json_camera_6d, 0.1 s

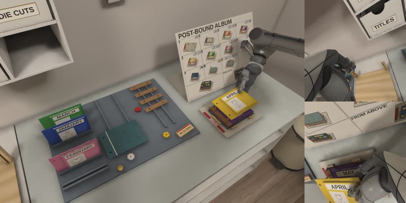R 365 -40 870, -46 72 -52, -7 55 83, 0, tips 17 43 134, 24 60 135, 6 57 135, -11 55 131. L -395 113 312, 0 68 74, 81 44 -40, 104, tips 9 10 133, 25 -112 135, 7 -113 135, -11 -113 131. Base. Camera 1473, 0 -67 -74
{"right": {"position": [0.365, -0.040, 0.870], "rotation": [-0.886, -0.419, 0.201, -0.071, 0.549, 0.833], "gripper": 0.000, "thumb": [0.017, 0.043, 0.134], "index": [0.024, 0.060, 0.135], "middle": [0.006, 0.057, 0.135], "ring": [-0.011, 0.055, 0.131]}, "left": {"position": [-0.395, 0.113, 0.312], "rotation": [0.592, -0.593, 0.545, 0.806, 0.437, -0.400], "gripper": 0.104, "thumb": [0.009, 0.010, 0.133], "index": [0.025, -0.112, 0.135], "middle": [0.007, -0.113, 0.135], "ring": [-0.011, -0.113, 0.131]}, "base": [0.000, 0.000, 0.000]}

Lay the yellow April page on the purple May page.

{"right": {"position": [0.366, -0.038, 0.873], "rotation": [-0.884, -0.424, 0.196, -0.078, 0.549, 0.832], "gripper": 0.000, "thumb": [0.012, 0.080, 0.113], "index": [0.021, 0.035, 0.122], "middle": [0.006, 0.047, 0.130], "ring": [-0.011, 0.050, 0.128]}, "left": {"position": [-0.395, 0.113, 0.312], "rotation": [0.592, -0.594, 0.544, 0.806, 0.437, -0.399], "gripper": 0.104, "thumb": [0.009, 0.010, 0.133], "index": [0.025, -0.112, 0.135], "middle": [0.007, -0.113, 0.135], "ring": [-0.011, -0.113, 0.131]}, "base": [0.000, 0.000, 0.000]}
